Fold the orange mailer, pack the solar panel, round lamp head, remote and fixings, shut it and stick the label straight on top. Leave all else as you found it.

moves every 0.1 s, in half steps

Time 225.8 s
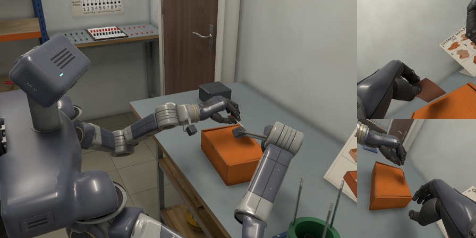C527 R562642461499594535527467590023t515528624i521566626m504566626r487567622l473569609e527636358 L546639509575561524441579481000t515458623i522447625m505446625r488451621l472449609e443677531

R555500579514502508500e523506581 L485520496
R538504579513502506500e520508580 L480522497
R511510580508502502500e511504565 L479524494
R487518579 L479526494
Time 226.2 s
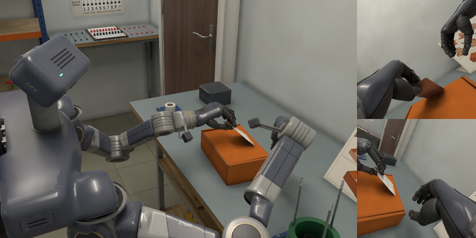C527 R572643482494590544531460586024t515528624i521566626m504566626r487567622l473569609e532637375 L543645508575561524442579481000t516458623i522447625m504446625r488451621l472449609e439682529

R474516578502502499500 L481524495
R471520577 L483526493
R469520575e501496550 L485528496
R470520573 L485528496
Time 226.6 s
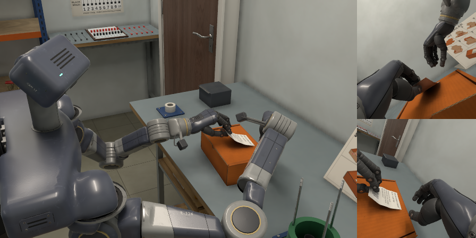C527 R566648499494589544532460586024t515528624i521566626m504566626r487567622l473569609e532637386 L539651507575561524442579481000t516458623i522447625m504446625r488451621l472449609e434688526

R470518564 L485526496
R471520559 L487526494
R473518553 L491516495
R475520547
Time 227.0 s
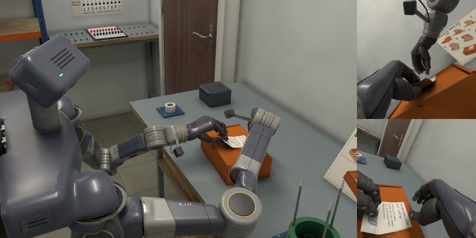C527 R561652513494589544532460586024t515528624i521566626m504566626r487567622l473569609e531638397 L537656506575561524442579481000t516458624i522447625m504447625r488450621l472449609e429693523

R482520526
R492520506
R497520497e501508498 Li499510496m500504498r500502499
R497518497
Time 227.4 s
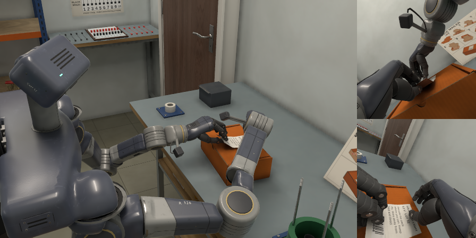C527 R558657516494589545532459586022t515529624i521566626m504566626r487567622l473569609e531639399 L537656506575561524442579481000t516458624i522448625m504447625r488450621l472449609e429693523

R497514497
Rt500496501
hold
Rt500493502
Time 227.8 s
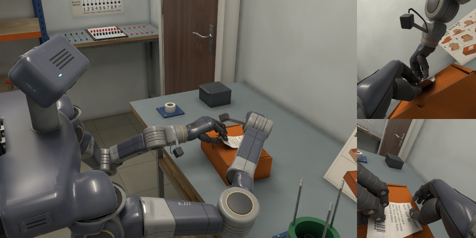C527 R558657516495589545532459585020t515532623i521566626m504566626r487567622l473569609e531640398 L537656506575561524442579481000t516458624i522448625m504447625r488451621l472449609e429693523

hold
Rt500492502
Rt499491502 L500500500
R498512501t499490502
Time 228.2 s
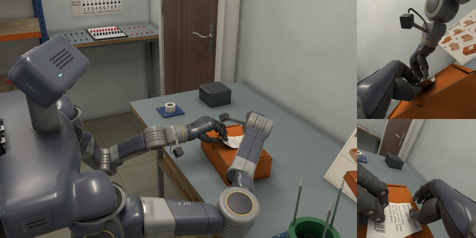C527 R558657516495589545532459585020t515531624i521566626m504566626r487567622l473569609e531639398 L537656506575561524442579481000t516458624i522448625m504447625r488451621l472449609e429693523

hold
Rt499489501 L499500502
Rt500488501
hold
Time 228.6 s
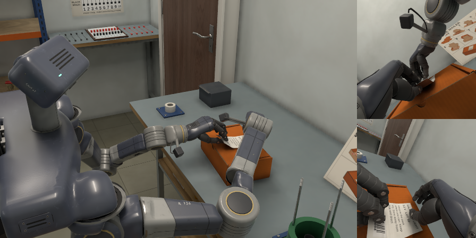C527 R558657516495589545532459585021t515531624i521566626m504566626r487567622l473569609e531640398 L537656506575561524442579482000t516458624i522448625m504447625r488451621l472449609e429693523

Rt500487502 Lt500494498i499505498m500502499
Lt499500500i499500500m500500501r500501500
Rt500487503 Lt500502500i500498500m500498500r500498500l500498500
Rt500486503 Lt500503500i501497500m500497500r500497500l500497500
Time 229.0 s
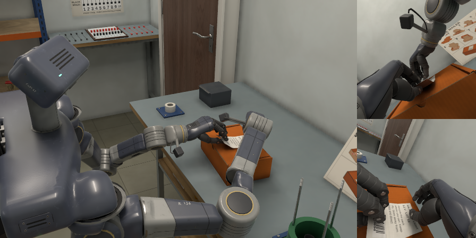C527 R558657516495589545532459585021t515530623i521566626m504566626r487567622l473569609e531640398 L537656506575561524442579481000t516459624i522447625m504446625r488451621l472449609e429693523

Lt500504500i501496500m500496500r500495500l500495500
Rt500485502 Lt499509500i500491500m500492500r500492500l500488500
Lt499516500i499486500m500488500r500488500l500486500
Rt499484502 Lt498517500m500489500
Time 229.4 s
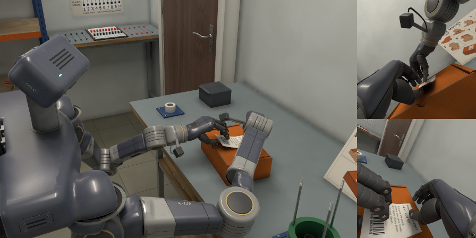C527 R558657516495589545532459585022t515530624i521566626m504566626r487567622l473569609e531639398 L537656506575561524442579481016t516468624i522438625m504437625r488442621l472437609e429693523

Lt498515499r500490501l500491500
Lt498514500r500492501
Rt499483502
Lt497513501
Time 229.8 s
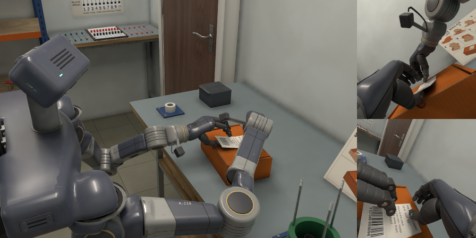C527 R558657516495589545532459585022t515529624i521566626m504566626r487567622l473569609e531639398 L537656507576561524442579481028t516473622i521431625m504431625r488431622l472429609e429693523

Lt497513501
Rt499482502 Lt497513502
Rt499482501 Lt497513502
Lt497513502
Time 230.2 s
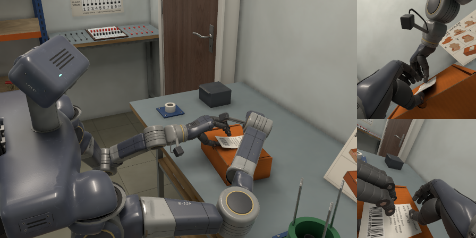C527 R558657516495589545532458585022t515529624i521566626m504566626r487567622l473569609e531639398 L537655506576561524442579481030t515476623i521431625m504431625r488430622l472429609e429693523

L491506495e495498505
Rt500481502 L477504492t497512502e485502500
L466504489
L462504486
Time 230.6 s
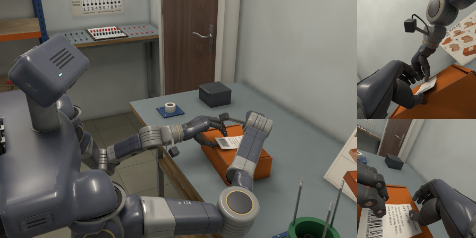C527 R558657517495589545532458585023t515528624i521566626m504566626r487567622l473569609e531639399 L532655505576561524442580481031t514477624i521431625m504431625r488430622l472429609e426693523

Rt500481502 L468498502496508507500t499511501
L477488531492520514500t500509501
L482480549488528520500t502494500
L491482556487530523500t502490499
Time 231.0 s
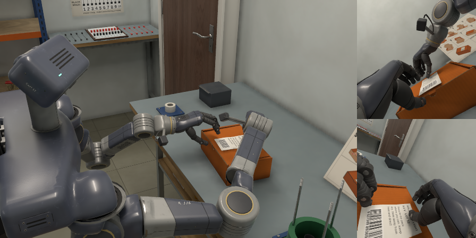C527 R558656517495589545532458585024t515527624i521566626m504566626r487567622l473569609e531639398 L527654510572569511433573485040t513486625i521431625m504431625r488430622l472429609e420687532

L499484558485528525500t502490499
L510490563482528528500
L524498571479528532500
L525504559481520524500t500499500e507434533
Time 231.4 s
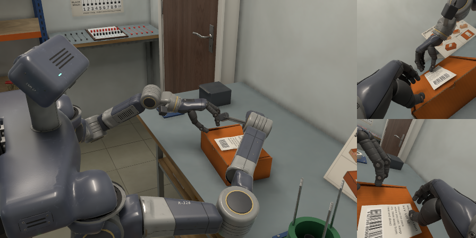C527 R558656517495589545532458585024t515527624i521566626m504566626r487567622l473569609e531639398 L529653524555583488416554493031t515476624i521431625m504431625r488430622l472429609e415667547

Rt500482502 L516514525
L507524504498502501500
Rt500483502 L504530499
R489516495498496501500 L502524501
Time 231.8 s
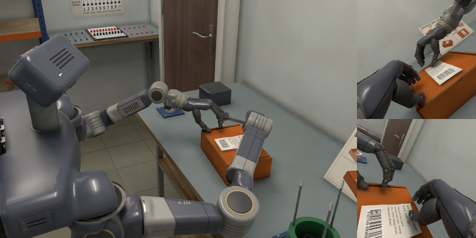C527 R558656517495589545532458585024t515527624i521566626m504566626r487567622l473569609e531639398 L531657528551584482414551495029t515474624i521431625m504431625r488430622l472429609e416666547

R476516489499488502500
R468516487500484500500
R466518489500482500500 L505510497499500502500t498506501
R461518489499480502500
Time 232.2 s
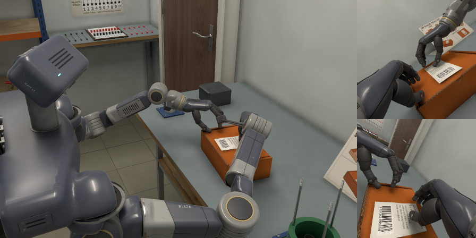C527 R552656515491589545523457588024t513527624i521566626m504566626r487567622l473569609e531642397 L531657528551584482414550494026t516471623i521431625m504431625r488430622l472429609e415666547

R461518489499482502500t503484502 Lt498507501
R461518489499482502500 Lt498508501
R459520489499480502500t505484502e498520493
R459518489500480500500e498516491 Lt497509502
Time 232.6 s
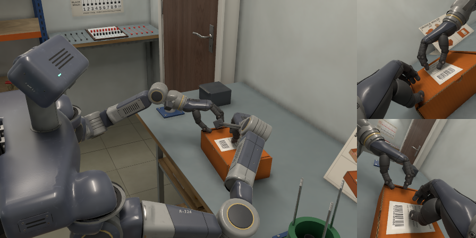C527 R545657512485588545511457589023t513528624i521566626m504566626r487567622l473569609e531645395 L531657528550585482414550494027t516472623i521431625m504431625r488430622l472429609e416666547

R459518489500482500500 Lt497510502
R459518489499482502500t505483501 L502512499
R461518489499480502500 Lt497511502
R469516492499484502500t506483502
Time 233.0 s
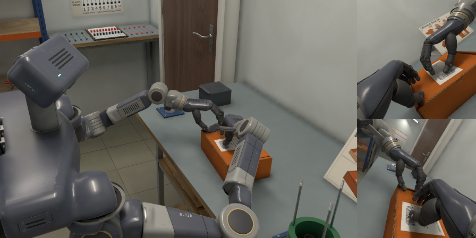C527 R537657510479588543499456590024t514527624i521566626m504566626r487567622l473569609e530648394 L531657528551584482414550495027t516473624i521431625m504431625r488430622l472429609e416666547

R483516495t506484502 Lt497512502
R492500498 L502498499
R494472498t505485502 L502470499t497513501
R497454474496510499500t503489501e509464475 L483448518505504505500t497512501
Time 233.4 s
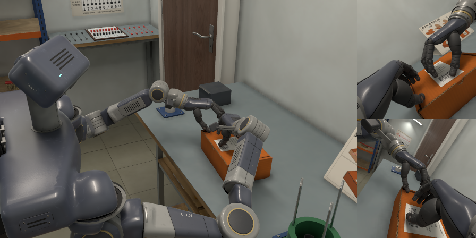C527 R535655510477588542496457590036t519516626i521566626m504566626r487567622l473569609e531647395 L531655528550585482413550494036t513481625i521431625m504431625r488430622l472429609e417664548

R499450427490526497500t498504500e512446418 L451438549512510516500t500499499
R502458395487540494500t496512499 L430438566518516524500t502493499
R502466388485544494500t496513499 L427442571518518524500t502491499
R502468393485544496500e484424400 L427446575518518526500e488424515
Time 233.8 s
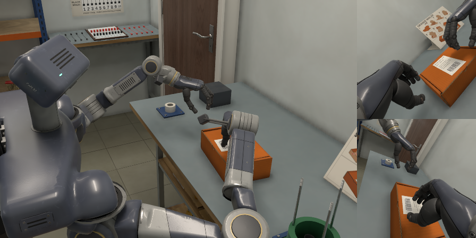C527 R536646490492592538519464591028t516523625i521566626m504566626r487567622l473569609e531633373 L518642542535593488407536509033t514478625i521431625m504431625r488430622l472429609e413649553

R506468396485544496500t499504499e473420410 L429448576520518526500e492418512
R504468393483544495500e471444426 L445458557515514521500e498436506
R502468393483542495500e479486449 L475480524
R506466394483542495500e487508465 L495496503
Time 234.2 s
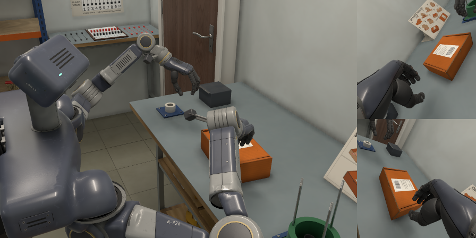C527 R538639466507596527548473584024t515527624i521566626m504566626r487567622l473569609e525622356 L506634555521598495405521521030t515476624i521431625m504431625r488430622l472429609e412637554

R508466394483544495500e492512477
R506474419486534496500e497514487
R500488461494516500500e502510501
Re503502505
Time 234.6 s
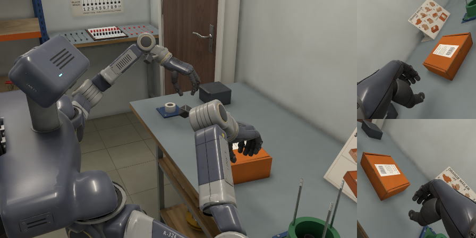C527 R539634449515598516566478572024t515527624i521566626m504566626r487567622l473569609e524625352 L506634554520598495404521521030t515476624i521431625m504431625r488430622l472429609e412637554

R500498500
hold
R508506525504494501500
R526518571510484503500
